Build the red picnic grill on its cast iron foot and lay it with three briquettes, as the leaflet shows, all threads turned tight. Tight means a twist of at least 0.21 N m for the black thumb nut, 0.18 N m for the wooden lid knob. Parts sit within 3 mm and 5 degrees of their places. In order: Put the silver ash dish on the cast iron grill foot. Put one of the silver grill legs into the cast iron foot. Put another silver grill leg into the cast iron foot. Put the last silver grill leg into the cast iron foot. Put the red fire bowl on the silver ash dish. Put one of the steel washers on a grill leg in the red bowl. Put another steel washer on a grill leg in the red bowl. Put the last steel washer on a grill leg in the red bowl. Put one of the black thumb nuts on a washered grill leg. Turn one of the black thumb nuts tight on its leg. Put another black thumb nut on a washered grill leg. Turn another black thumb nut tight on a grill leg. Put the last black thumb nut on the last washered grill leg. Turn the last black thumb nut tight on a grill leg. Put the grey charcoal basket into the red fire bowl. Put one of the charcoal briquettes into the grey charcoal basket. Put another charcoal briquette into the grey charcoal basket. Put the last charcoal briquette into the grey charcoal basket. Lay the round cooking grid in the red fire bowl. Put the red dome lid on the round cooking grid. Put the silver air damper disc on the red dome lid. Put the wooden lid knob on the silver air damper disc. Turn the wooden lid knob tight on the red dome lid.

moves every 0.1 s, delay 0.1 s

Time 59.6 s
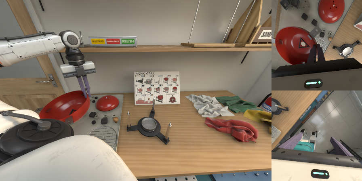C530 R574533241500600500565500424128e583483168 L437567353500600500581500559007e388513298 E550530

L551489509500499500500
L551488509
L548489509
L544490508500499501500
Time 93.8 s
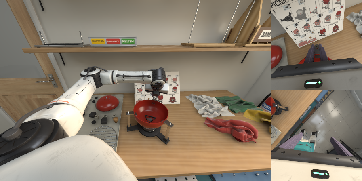C530 R574533241500600500565500424128e584483168 L530590388513577563598501479020e446540347 E550530

L501506500
L500505500
L500505500
L500506500
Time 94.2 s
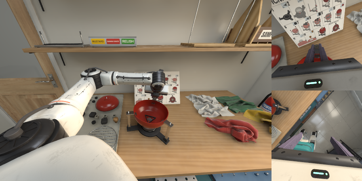C530 R574533241500600500565500424128e583483168 L530592388513577563598501479020e446541348 E550530

L500506500
hold
L500503500499500500500
L500503500
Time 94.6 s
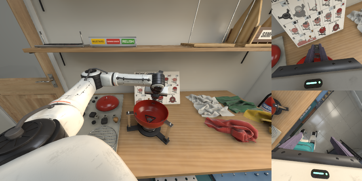C530 R574533241500600500565500424128e584483169 L530593389513576563598500479020e446541348 E550530

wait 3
L500501500
L500499500
L500497500
L500495501
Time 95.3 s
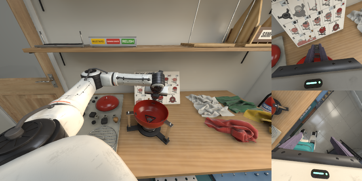C530 R574533241500600500565500424128e583483168 L530593388513577562598500479020e446541347 E550530

L500494501
L500494501
L500494500
L500496500
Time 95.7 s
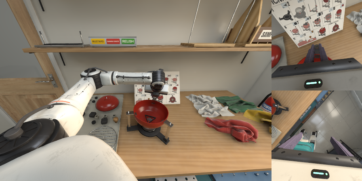C530 R574533241500600500565500424128e583483168 L530590389513577562598500479020e446540347 E550530

L500500500
L500504500
L500506500
L500506500
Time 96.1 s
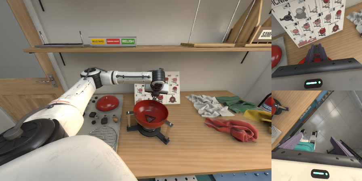C530 R574533241500600500565500424128e583483168 L530591389513577562598500479020e446541347 E550530

L500506500
L500506500
L500505500
L500503500
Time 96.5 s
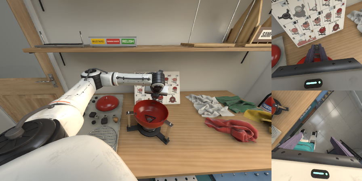C530 R574533241500600500565500424128e584483168 L530593389513577563598500479020e446541348 E550530

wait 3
L500501500
L500499500
L500497500
L500494500
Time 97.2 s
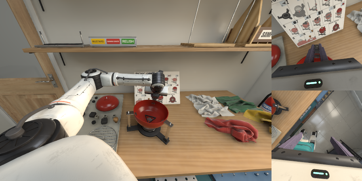C530 R574533241500600500565500424128e583483168 L530593388513577562598500479020e446541347 E550530

L500494499
L500494499
L500494500
L500496500
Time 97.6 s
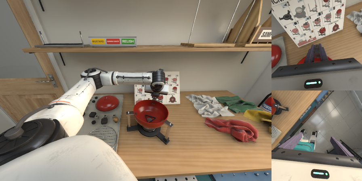C530 R574533241500600500565500424128e583483168 L530590388513577562598500479020e446540347 E550530

L500501500e499498500
L500505500e499499500
L500506500e499501500
L500506499e499502500
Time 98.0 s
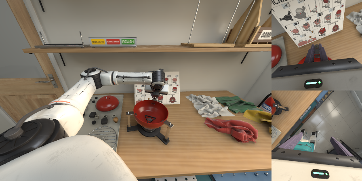C530 R574533241500600500565500424128e584484168 L530591388513577562598500479020e446541347 E550530

L500505500e499502500
L500506500e500502500
L500505500
hold
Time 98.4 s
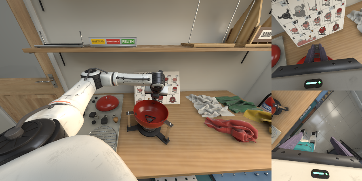C530 R574533241500600500565500424128e584483168 L530593388513577563598500479020e446541348 E550530

hold
L500501500
L500500500500500500510
hold
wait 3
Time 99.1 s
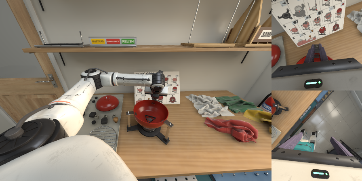C530 R574533241500600500565500424128e584483168 L530593388513577563598500479025e446541347 E550530

hold
L500498500
L499488500499500500500
L495480501499501500505
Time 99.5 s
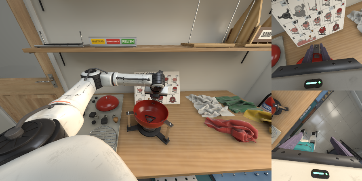C530 R574533241500600500565500424128e583483168 L530592388513577563598500479030e446540347 E550530

L477487504498502501500
L459500508497502501500
L450508511497502500500
L448511511496502501500
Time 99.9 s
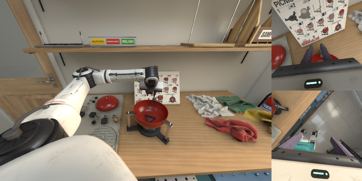C530 R574533241500600500565500424128e584483168 L515589391515579559597500476035e430540344 E550530

L448512510496502502500
L448511511497502501500
L447511511497502501500
L447512510496502501500
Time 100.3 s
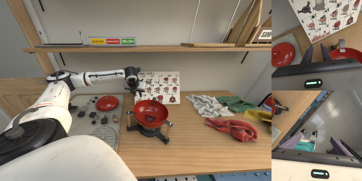C530 R574533241500600500565500424128e583484168 L494594395515582555596500473035e410541334 E550530

L448512510496502501500
L448511511497502502500e472502476
Re499501501 L448511511497502502500e476504476
L448511511496502501500
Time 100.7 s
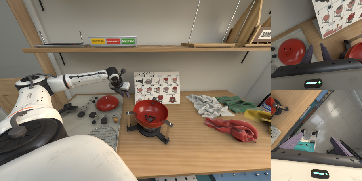C530 R574532241500600500565500424128e583483168 L470598399516585550595500469035e397542322 E550530

L447512510496502501500
L447512510497502502500
L448511511497502502500
Re500499500 L448511511497502502500e492503488
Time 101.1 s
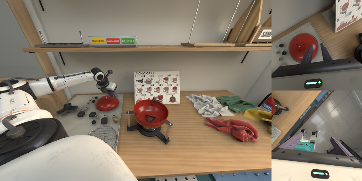C530 R574532241500600500565500424128e583483168 L447603404516588545594500466035e390541313 E550530

L447511510497502502500e494506490
L448511510497502501500
L448512511497502502500
L448512511497502502500
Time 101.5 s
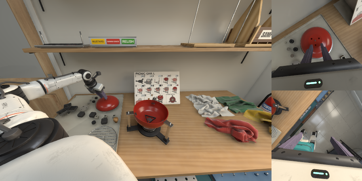C530 R574533241500600500565500424128e583483168 L423609408516591539593499463035e388543311 E550530

L448511511497502502500
L448511510497502502500
L450513510497502502500
L454516509497502502500
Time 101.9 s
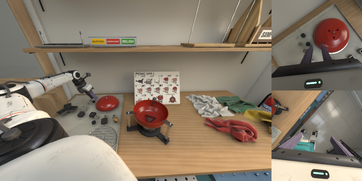C530 R574533241500600500565500424128e583483168 L400614412516593534592499460035e392544316 E550530

L467516507498501502500
L479514505499500502500
L489508502500500502500
hold
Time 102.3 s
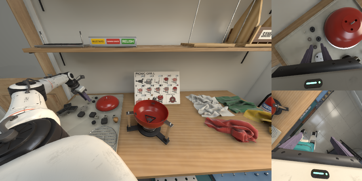C530 R574533241500600500565500424128e583483168 L387621415515594531591499458035e397545323 E550530

L499501500
hold
hold
L500508502
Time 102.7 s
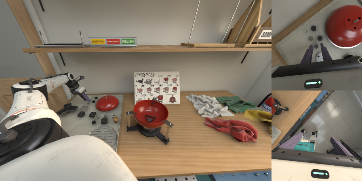C530 R574533241500600500565500424128e583483168 L387621415514594531591500458035e397545323 E550530

L499516503
L499517503
L500514502
L500508500
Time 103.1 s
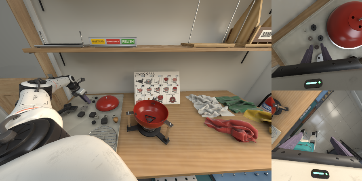C530 R574533241500600500565500424128e583483168 L387627416514594531591500458035e401545326 E550530

hold
hold
L500500500500500500475
hold
hold
